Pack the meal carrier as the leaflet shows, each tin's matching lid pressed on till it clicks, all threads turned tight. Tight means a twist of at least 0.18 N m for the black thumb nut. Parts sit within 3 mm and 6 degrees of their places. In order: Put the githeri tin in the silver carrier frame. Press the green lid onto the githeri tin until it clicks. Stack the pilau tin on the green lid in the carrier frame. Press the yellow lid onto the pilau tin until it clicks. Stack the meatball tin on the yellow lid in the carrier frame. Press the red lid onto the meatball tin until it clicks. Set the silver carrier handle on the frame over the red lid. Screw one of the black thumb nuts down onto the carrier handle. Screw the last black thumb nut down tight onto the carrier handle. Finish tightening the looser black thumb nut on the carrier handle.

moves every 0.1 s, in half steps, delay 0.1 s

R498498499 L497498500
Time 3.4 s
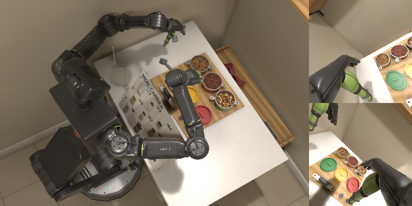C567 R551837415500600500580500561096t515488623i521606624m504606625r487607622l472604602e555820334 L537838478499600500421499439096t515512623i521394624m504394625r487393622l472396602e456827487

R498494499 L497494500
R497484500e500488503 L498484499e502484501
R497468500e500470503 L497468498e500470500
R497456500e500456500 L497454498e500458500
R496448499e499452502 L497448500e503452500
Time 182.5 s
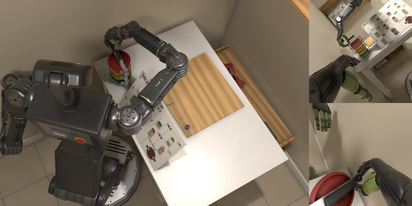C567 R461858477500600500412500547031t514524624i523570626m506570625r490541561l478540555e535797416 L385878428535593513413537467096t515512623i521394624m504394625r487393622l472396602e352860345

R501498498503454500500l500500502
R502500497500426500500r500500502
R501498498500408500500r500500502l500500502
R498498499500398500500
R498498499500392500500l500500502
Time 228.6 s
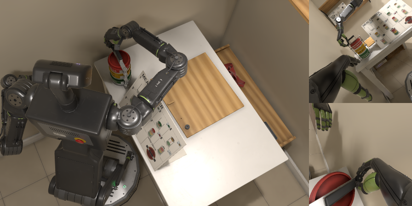C567 R461859478500600500411500547018t514530624i524563625m506564625r490542556l478541551e535797416 L385878427535593513414537466096t515512623i521394624m504394625r487393622l472396602e352860345

R501498498t502509498l500501500
Rt501506499i499498499m500497499
Rt500502500i500499500m500499500r500499500
Rt500499500i500501500m500501500l500499500
R501498498t500497500i500503500m500504500
Rt500495500i500506500m500506500r500500501l500499501
Rt500495500i500507500r500500503
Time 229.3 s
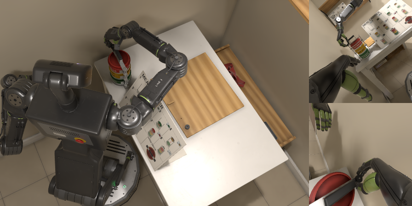C567 R461859478500600500411500546022t514528625i524564625m506566625r490542556l478541551e535798416 L385878427535593513414537467096t515512623i521394624m504394625r487393622l472396602e352860345

Rt501497500i500504500m500502500r500499504l501499505
Rr500498507l501499504
R500498497500490500500r500500504l501498504
R500498497500460500500r500501504l501498503e484536508
R502498497502430501500r500500502l501499503e466564517
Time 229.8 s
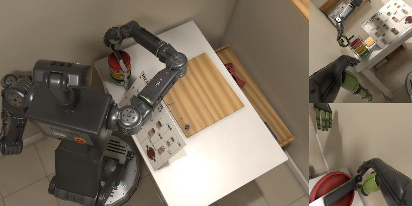C567 R461859478500600500410500544032t515523625i524570625m506570625r490541562l478539556e535798416 L385878427535593513414537466096t515512623i521394624m504394625r487393622l472396602e352860345

R502498497502410501500r500500502
R501498498500398500500r500499501
R498498499501390498500r500499501l500501501
R497498498503388500500e375480551
R498496496502416501500r500499501
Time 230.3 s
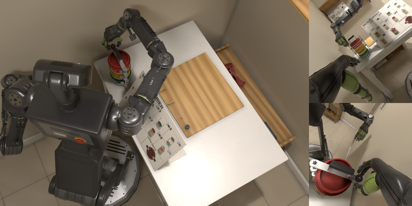C567 R461859478500600500407500464032t515523625i524570625m506570625r490541565l479538559e517808425 L386878428535593513413537466096t515512623i521394624m504394625r487393622l472396602e352860345

R500494497500462500500
R505496496500490497500
hold
Rt500502500i500499500m500499500
Rt500506500i500495500m500495500
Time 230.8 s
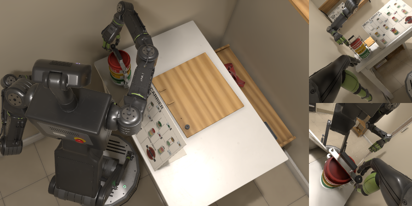C567 R461859477499600500427499432032t515523625i524570625m506570625r490540566l479539559e504805429 L385878427535593513413537467096t515512623i521394624m504394625r487393622l472396602e352860345

hold
R501498498t500505500i500495500m500495500
Rt500500499i500495500m500495500
Rt500502499i499500500m500499500
Rt500507498i499499499m500498498r500500499
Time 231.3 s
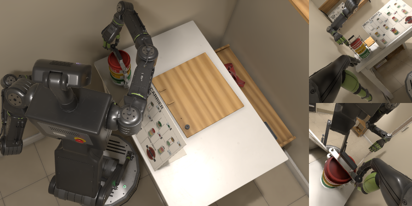C567 R461859478500600500427500432022t515528625i524564625m506565626r490540566l479539559e504805429 L385878428535593513414537466096t515512623i521394624m504394625r487393622l472396602e352860345

Rt501513497i499497499m500496498r500500497l500500497
Rt501516496i500495498m499494497l501500497
Rt501512497i500496499m499495498r500500497
Rt501509498i500497499r500500497l501501498
Rm500496499l500500498
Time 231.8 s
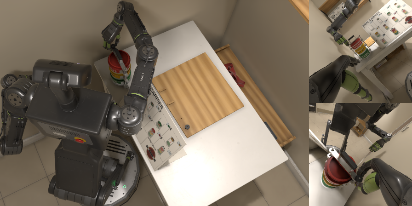C567 R461859478500600500427500432019t515530624i524563625m506564625r490540563l479539556e504805429 L385878428535593513414537467096t515512623i521394624m504394625r487393622l472396602e352860345

Rr500500497l500500498
R501498498500530500500r500500497l500500498
R501498498500574500500t501511497m500495498l500501498e594506471
R504498498500602500500t501512497i499496499r500501498l500501498
R504498498500610500500t500509498i499497499m500497499r500501498l500501498
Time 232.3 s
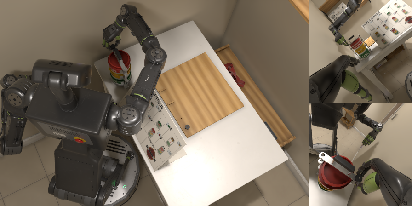C567 R461859478501600500408501461018t515530624i524563625m506564625r491540559l479540553e513805427 L385878427535593513414537466096t515512623i521394624m504394625r487393622l472396602e352860345

R501498498500604503500t501509497i499496499m500495498
R501498498500592503500t501510497i499494499m500494498r499501499l500501499e569468461
R501498498500582500500t502512497m500493498l500501499
R501498498500552500500i499494498r499501499
Rr500502499
